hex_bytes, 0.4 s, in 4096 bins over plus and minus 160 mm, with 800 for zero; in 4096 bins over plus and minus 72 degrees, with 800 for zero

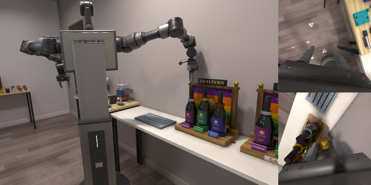R 403 173 1319, 0 100 0, 6 0 100, 50. L -728 234 1635, -5 94 34, 99 0 12, 66. Base. Camera 542, -1 19 98, 100 4 0

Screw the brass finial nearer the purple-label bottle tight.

9027316068008008008A8800800800800800800667800800800
